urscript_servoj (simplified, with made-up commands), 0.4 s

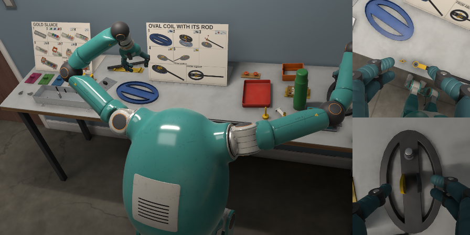R joints 87 78 -30 58 76 -89 88, 651 -536 92, 32 0 -95, -1 -100 0, 59, tips 0 -39 146, 12 37 147, -12 37 147. L joints -17 116 106 122 -58 115 -4, 330 303 302, 30 7 -95, 39 -92 5, 50, tips 0 34 145, 12 -33 147, -12 -33 147. Torso joints 326. Base. Camera -753 -513 1234, 61 39 -69, 39 -91 -16
right: servoj([1.5254, 1.3670, -0.5162, 1.0123, 1.3235, -1.5585, 1.5382])
right: rq_move(136)
right: set_thumb([0.000, -0.039, 0.146])
right: set_index([0.012, 0.037, 0.147])
right: set_middle([-0.012, 0.037, 0.147])
left: servoj([-0.3023, 2.0232, 1.8423, 2.1217, -1.0200, 2.0027, -0.0663])
left: rq_move(155)
left: set_thumb([0.000, 0.034, 0.145])
left: set_index([0.012, -0.033, 0.147])
left: set_middle([-0.012, -0.033, 0.147])
set_torso([0.326])
set_base([0.000, 0.000, 0.0000])

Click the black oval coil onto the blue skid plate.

right: servoj([1.4594, 1.3808, -0.4994, 1.0646, 1.3409, -1.5265, 1.5641])
right: rq_move(135)
left: set_thumb([0.000, 0.034, 0.146])
